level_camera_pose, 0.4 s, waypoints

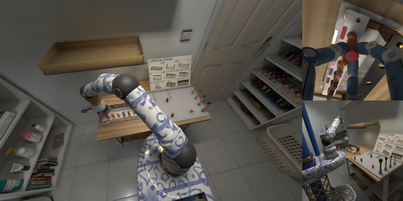R -347 668 370, 1 100 0, -2 0 100, 15, tips 0 -16 146, 12 7 146, -14 8 146. Base. Head -11 54. Camera 771, 0 80 59, 100 0 0
R413667342501600500498500600015t500500500i500500500m500500500 B500500500 E500500

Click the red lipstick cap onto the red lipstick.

R413669343499600501498499600000t500512494i484491491m515492492
